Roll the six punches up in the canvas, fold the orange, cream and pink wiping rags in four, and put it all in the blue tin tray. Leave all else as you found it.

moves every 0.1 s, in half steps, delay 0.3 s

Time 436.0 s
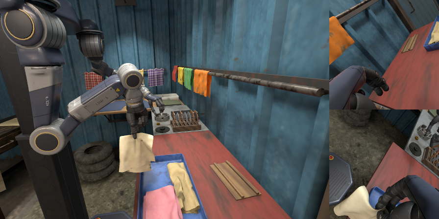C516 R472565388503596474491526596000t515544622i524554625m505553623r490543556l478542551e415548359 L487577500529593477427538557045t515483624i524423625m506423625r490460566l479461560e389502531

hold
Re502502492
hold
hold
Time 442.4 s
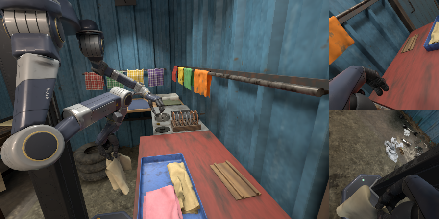C516 R449585385525597507408526472000t515544622i524554625m505553623r490543556l478542551e431539324 L487577500529593477427538557045t515483624i524423625m506423625r490460566l479461560e388502531

R504502499501500496500e489504506
R512504500501502494500e482506509
R518506502504504493500e484506509
R522510500502504490500e484506509
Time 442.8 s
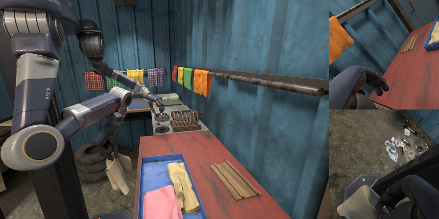C516 R450585385526596507408527472000t515544622i524554625m505553623r490543556l478542551e430540325 L487577500529593477427537557045t515483624i524423625m506423625r490460566l479461560e388502531

R526510501502504490500e479508514
R528510502502506490500e476510518
R526510501502506490500e478510518
R526508501504504491500e487508516
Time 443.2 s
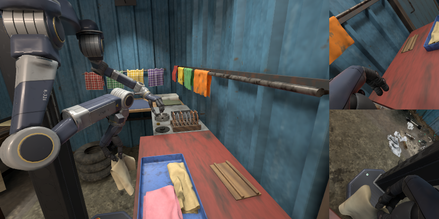C516 R455587385532594508409533475000t515544622i524554625m505553623r490543556l478542551e426541327 L487577500529593477427537557045t515483624i524423625m506423625r490460566l479461560e389502531

R528508502502504492500e495506515
R530510502
R528508502501502496500
R528508502
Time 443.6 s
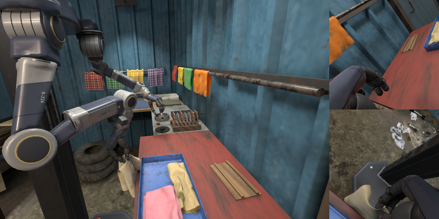C516 R461589386538592508410539479000t515544622i524554625m505553623r490543556l478542551e423543330 L487577500529593477427538557045t515483624i524423625m506423625r490460566l479461560e389502531

R530506502500502498500
R530506504500504500500e490516547
R528506502e485516556
R528506502e484512558
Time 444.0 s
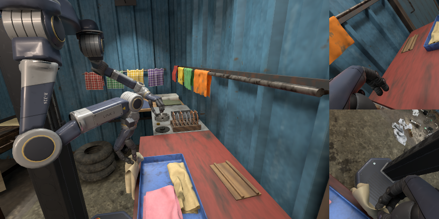C516 R469591387540591508411541481000t515544622i524554625m505553623r490543556l478542551e422545338 L487577500529593477427537557045t515483624i524423625m506423625r490460566l479461560e389502531

R530506502500502498500e485510562
R530506502
R528506502500502500500
R526504501
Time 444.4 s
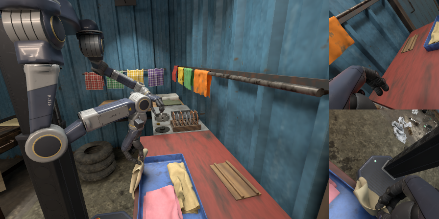C516 R475592388540591507410540482000t515544622i524554625m505553623r490543556l478542551e420548347 L487577500529593477427538557045t515483624i524423625m506423625r490460566l479461560e388502531

R522504500
R516502499
R508500500
R502500498
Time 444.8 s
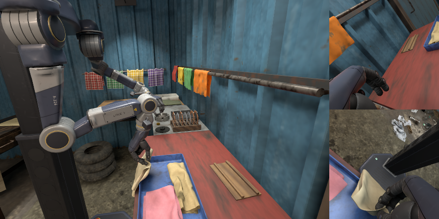C516 R482593389540592507410540484000t515544622i524554625m505553623r490543556l478542551e418549362 L487577500529593477427538557045t515483624i524423625m506423625r490460566l479461560e388502531

hold
hold
hold
hold
R502500498500502500500
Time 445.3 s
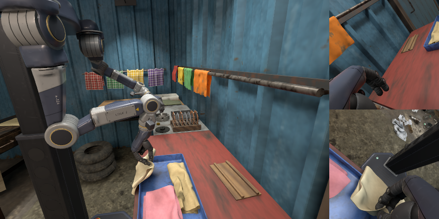C516 R484594389540591507410541484000t515544622i524554625m505553623r490543556l478542551e418548368 L487577500529593477427538557045t515483624i524423625m506423625r490460566l479461560e388502531

R506502499
R511504498500502500500
R517504497500504500500e513496527
R525506497500506500500e522496525
R529508498500506500500e529496518
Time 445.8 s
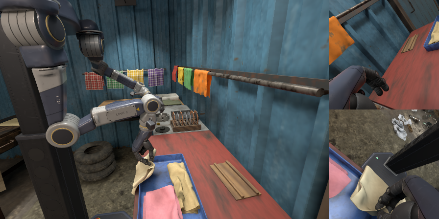C516 R485594389540591506410541484000t515544622i524554625m505553623r490543556l478542551e418548370 L487577500529593477427538557045t515483624i524423625m506423625r490460566l479461560e388502531

R529508498500506502500e530498514
R529508498500504502500e532498513
R529510498502504502500e532496513
R527512497502506502500e533494511
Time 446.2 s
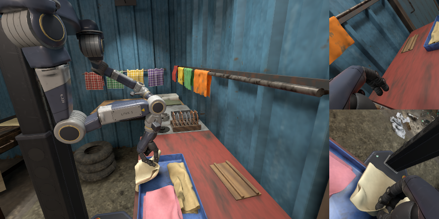C516 R490596389540592505409540488000t515544622i524554625m505553623r490543556l478542551e422547375 L487577500529593477427538557045t515483624i524423625m506423625r490460566l479461560e388502531

R527512497499506504500e534494511
R525514497499506504500e536492511
R523516498501504506500e534492511
R518514500501502506500e533492509
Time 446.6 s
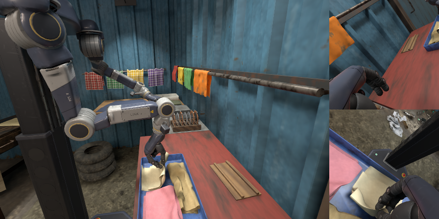C516 R497598388538593503408538491000t515544622i524554625m505553623r490543556l478542551e429547377 L487577500529593477427538557045t515483624i524423625m506423625r490460566l479461560e388502531

R511510498499502506500
R505506497499502504500
hold
hold
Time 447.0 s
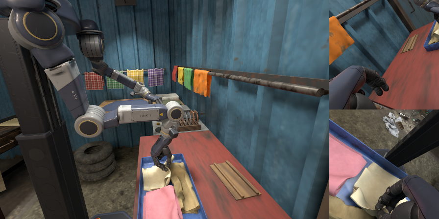C516 R502601388533594502406533494000t515544622i524554625m505553623r490543556l478542551e437545380 L487577500529593477427538557045t515483624i524423625m506423625r490460566l479461560e388502531

hold
hold
R500502498501502504500
R502502498500504508500
R508504500500506512500
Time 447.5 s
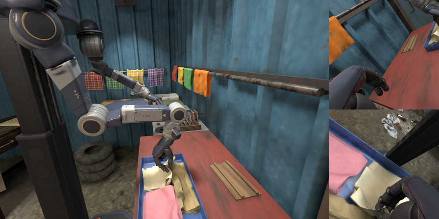C516 R503602388531595501405531495000t515544622i524554625m505553623r490543556l478542551e438544380 L487577500529593477427538557045t515483624i524423625m506423625r490460566l479461560e388502531

R512504500501508516500t503521490
R514502501500510518500t502515494i498491497m501494498r500499501l500499501
R516500501499510514500t501501499i499500499m501502500r499500504l501498505
R512498500500506508500t500491502i500505500m501506502r500498505
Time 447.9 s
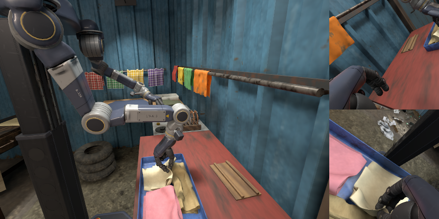C516 R504603388526597500403526497000t515544622i524554625m505553623r490543556l478542551e443543382 L487577500529593477427538557045t515483624i524423625m506423625r490460566l479461560e388502531

R506496499501504504500t499490502m500507502r500498508l501499507
R504494499t499485502i500509501m500510502
R506494499500502500500t499492501i500505501m500505501r500499503
R510492500500504500500t500492500i500507500m500506500r500500502l500500501
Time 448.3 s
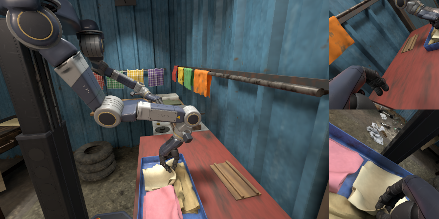C516 R507604389515599499401515504000t516542623i524556625m506555624r490542560l479540555e452538385 L488577500529593477427537557045t515483624i524423625m506423625r490460566l479461560e388502531

R515490499t500498500i500502500m500502500r500500501
R516488499500504500500t500494500i500506500m500507500
R516484501500504500500t500497500i500503500m500503500
R516478501500508498500t500494500i500506500m500506500
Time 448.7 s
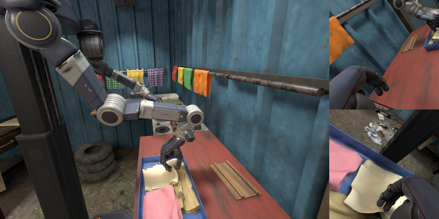C516 R509602389514599499401514506022t515528624i524565625m506565626r490540566l479539559e456536385 L487577500529593477427538557045t515483624i524423625m506423625r490460566l479461560e388502531

R514472501501510496500t500497500i500502500m500502500
R512466500499512496500t500495500i500505500m500505500
R508466500499514496500t500497500i500503500m500503500
R504466501501518496500t500496500i500504500m500504500
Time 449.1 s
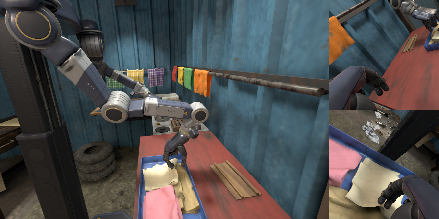C516 R512599389514599498402514510030t515524624i524569625m506569626r490540566l479539559e458535386 L487577500529593477427537557045t515483624i524423625m506423625r490460566l479461560e388502531

R500466500500520498500
R498464498500524500500t500497500i500502500m500502500
R496466497500526500500i500502500m500502500
R494470499500526500500e497494516
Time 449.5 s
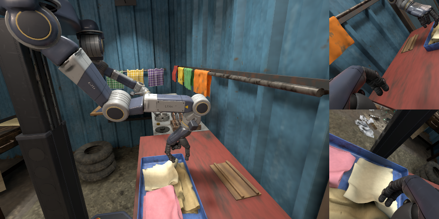C516 R515591390517598496404518523040t515519624i524574626m506575626r490540566l479539559e458534387 L487577500529593477427538557045t515483624i524423625m506423625r490460566l479461560e388502531

R494476499500522500500e498486530
R495482497500516500500e500484531
R495490497500510500500e500490520
R496496497e500494510
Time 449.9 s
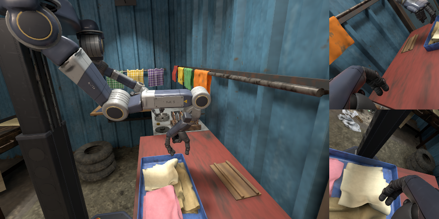C516 R515584390516598493409518538044t514517624i524576626m506577626r490540566l479539559e458533389 L487577500529593477427538557045t515483624i524423625m506423625r490460566l479461560e388502531

hold
hold
hold
R495498503500504500500t501499500i500501500
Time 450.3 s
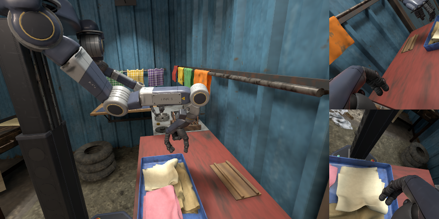C516 R514582390516598492413518546045t514517624i524577626m506577626r490540566l479539559e457531394 L487577500529593477427538557045t515483624i524423625m506423625r490460566l479461560e388502531

R493498507502508502500t501498500m500501500
R487500514504514503500i500501500
R482502521504520503500t500498500i500502500m500502500
R476502526505524505500
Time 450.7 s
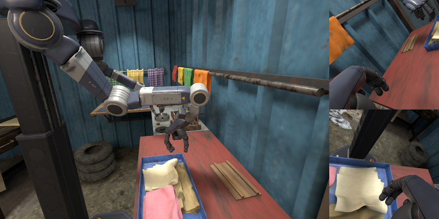C516 R513582391514599491414517548046t515516624i524577626m506577626r490540566l479539559e457531394 L487577500529593477427538557045t515483624i524423625m506423625r490460566l479461560e388502531

R476502530505528507500t500498500i500502500m500502500
R473504531505528507500
R473506531507528506500t500498500i500502500m500502500
R474508529507530506500
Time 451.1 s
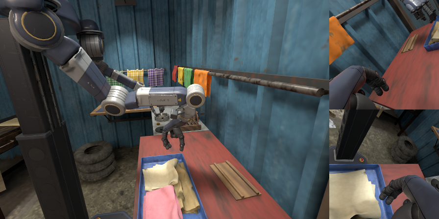C516 R509582396510599492422513561049t515515624i524579626m506579626r490540566l479539559e454531396 L487577500529593477427538557045t515483624i524423625m506423625r490460566l479461560e388502531

R474508529507530506500t500498500i500502500m500502500
R472508527507528506500
R472510527509528506500t500498500i500502500m500502500e468502516
R472514527509528504500e466502516
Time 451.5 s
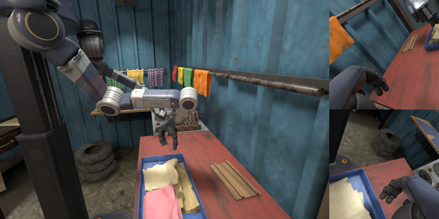C516 R503584404503600496439505579053t515513624i524581625m506581626r490540566l479539559e447533400 L487577500529593477427538557045t515483624i524423625m506423625r490460566l479461560e388502531

R472518527509528504500t500498500i500502500e461504510
R471524523509528504500e460506506
R471530521509528504500t500498500m500501500
R471536521509528504500i500501500
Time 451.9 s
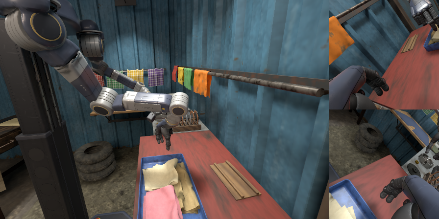C516 R497587411499600502458498591057t515511624i524583625m506583626r490540566l479539559e439534402 L487577500529593477427538557045t515483624i524423625m506423625r490460566l479461560e388502531

R474540519510526502500m500502500
R477538514508522500500
R482532511506518499500
R487524505504512501500
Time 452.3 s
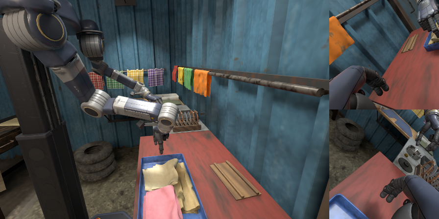C516 R492594416497600508476491597059t515509624i524584626m506584626r490540566l479539559e432535403 L487577500529593477427538557045t515483624i524423625m506423625r490460566l479461560e388502531

R491516502504506501500
hold
hold
hold
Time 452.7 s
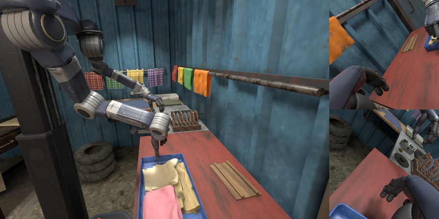C516 R488601418498599513488487598060t515509624i524584625m506585626r490540566l479539559e426536402 L487577500529593477427538557045t515483624i524423625m506423625r490460566l479461560e388502531

R496500497
R496504497
R498510498
R499514496
R497516495e504498501
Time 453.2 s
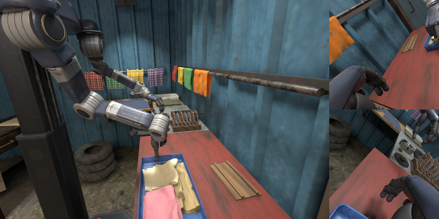C516 R488602418498599513488487598060t515509624i524584625m506585626r490540566l479539559e425536402 L487577500529593477427538557045t515483624i524423625m506423625r490460566l479461560e388502531

R497518495
R497518495
R497518495
R498518498
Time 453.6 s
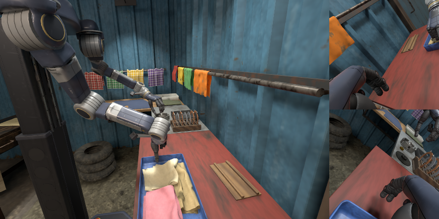C516 R488605418498599513488487598060t515509624i524584625m506585626r490540566l479539559e426536401 L487577500529593477427538557045t515483624i524423625m506423625r490460566l479461560e388502531

R498514498
R498510498
R498508498
hold
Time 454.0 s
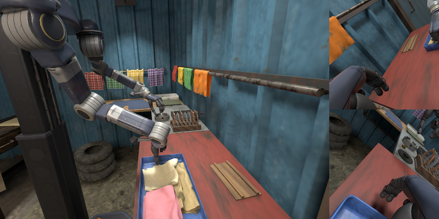C516 R488609417498599513488487598060t515509624i524584625m506585626r490540566l479539559e427537400 L487577500529593477427538557045t515483624i524423625m506423625r490460566l479461560e388502531

hold
R496508497
hold
R493506496
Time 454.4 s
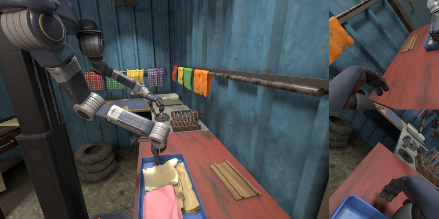C516 R488609417498599512488488598060t515509624i524584625m506585626r490540566l479539559e427537400 L487577500529593477427538557045t515483624i524423625m506423625r490460566l479461560e389502531

R489506496
R485506495
R483506494t503499501
R485506493t504498501
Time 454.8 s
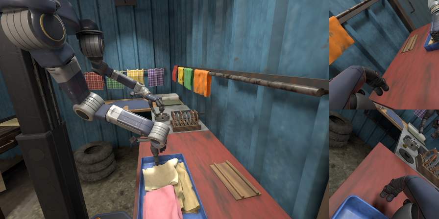C516 R487609417499599512488488598060t513509624i524584625m506585626r490540566l479539559e426537400 L487577500529593477427538557045t515483624i524423625m506423625r490460566l479461560e389502531

R487506493t505498501
R489508494t505498500
R491508496t505498500
Rt506498500
